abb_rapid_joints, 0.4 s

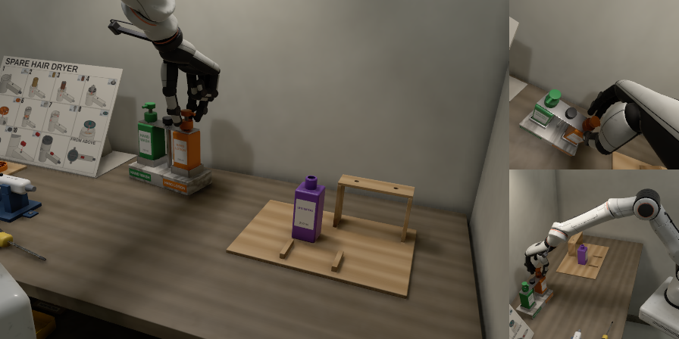R joints -27 31 91 -26 27 21, 710 315 1009, 0 -1 -100, 97 25 0, 39, tips 21 36 176, 34 96 178, 9 96 178, -14 58 90, -31 56 81. Torso joints 583. Base. Camera 61 -552 1306, 67 65 -37, 71 -71 4
MoveAbsJ [-26.5,31.2,90.7,-26.2,26.6,20.9], vmax, fine, tool0;
g_MoveTo 38.7;
Set_thumb [21.1,36.3,176.2];
Set_index [33.8,96.2,178.2];
Set_middle [9.1,96.5,177.8];
Set_ring [-13.8,58.0,90.4];
Set_little [-30.6,56.2,81.5];
Set_torso [582.7];
Set_base [0.0,0.0,0.0];

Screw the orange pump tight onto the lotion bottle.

MoveAbsJ [-22.5,32.0,89.5,7.0,26.0,-25.7], vmax, fine, tool0;
g_MoveTo 38.9;
Set_thumb [21.2,35.9,176.1];
Set_index [33.8,96.3,178.1];
Set_middle [9.1,96.5,177.7];
Set_ring [-13.8,56.9,94.1];
Set_little [-30.6,56.2,83.5];
Set_base [-0.1,0.1,0.0];
